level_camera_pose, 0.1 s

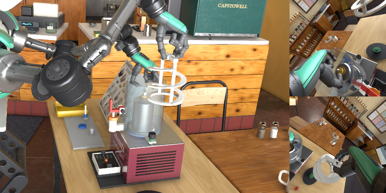R 94 258 1034, 0 100 0, 95 0 32, 18, tips 15 32 124, 24 65 126, 6 66 125, -10 42 56, -22 41 51. L 38 452 1267, 0 100 0, -98 0 20, 29, tips 16 -16 107, 16 -78 108, 6 -44 74, -10 -40 66, -22 -39 60. Base. Camera 790, 3 36 93, 100 -8 0
R523565508500600500595500532018t500500500i500500500m500500500r500500500l500500500 L510613567500600500402500520029t500500500i500500500m500500500r500500500l500500500 B500500500

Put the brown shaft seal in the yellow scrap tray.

R523564508500600500595500532004t503524491i498486496m499488495 L510613567500600500402500520030
